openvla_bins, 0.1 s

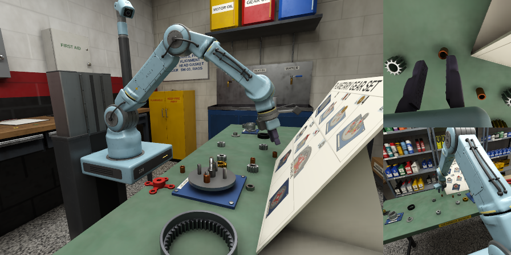R 302 47 682, 37 91 19, -1 20 -98, 27. Camera 256, -3 -98 -20

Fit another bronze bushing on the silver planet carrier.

128 129 128 128 128 128 97
